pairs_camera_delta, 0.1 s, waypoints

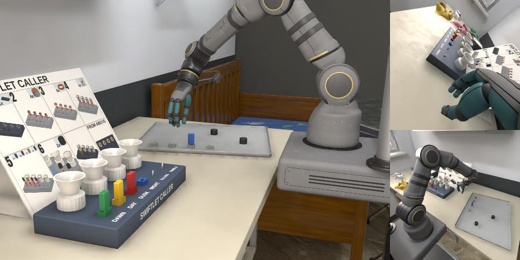R -43 -24 1240, -2 97 24, -56 19 -81, 26, tips 12 20 105, 20 58 106, 5 58 105. Base. Camera 395, 1 -97 -24

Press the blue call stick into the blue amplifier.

position x=+23 y=-5 z=+97 rotation rx=+0.5 ry=-19.2 rz=-4.9 grip=+1 thumb thumb_x=+0 thumb_y=-1 thumb_z=+0 index index_x=+1 index_y=+1 index_z=+0 middle middle_x=+0 middle_y=+0 middle_z=+0 | base forward=+0 left=+0 turn_left=+0.0
